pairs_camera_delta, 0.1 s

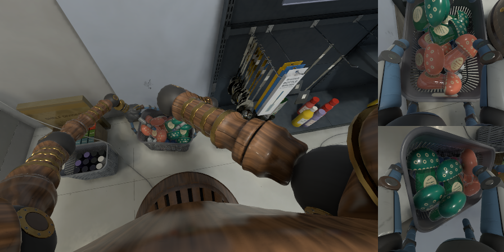R -30 -21 1111, -56 37 74, -56 -83 -1, 195, tips 0 -116 177, 109 0 179, 0 109 179, -114 -3 177. L -294 -34 1116, 56 41 72, 55 46 -70, 195, tips 0 110 179, 110 0 179, -4 -115 177, -117 -6 176. Camera 1237, 0 -47 -88

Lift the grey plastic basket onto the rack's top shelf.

R: position x=-12 y=-4 z=-5 rotation rx=+0.2 ry=-1.2 rz=+1.5 grip=-5 thumb thumb_x=+0 thumb_y=+16 thumb_z=+6 index index_x=+0 index_y=+0 index_z=+0 middle middle_x=+0 middle_y=+0 middle_z=+0 ring ring_x=+10 ring_y=+8 ring_z=+4 | L: position x=+12 y=-1 z=-5 rotation rx=+0.0 ry=+1.3 rz=-1.0 grip=-5 thumb thumb_x=+0 thumb_y=+0 thumb_z=+0 middle middle_x=+10 middle_y=+15 middle_z=+6 ring ring_x=+20 ring_y=+12 ring_z=+8
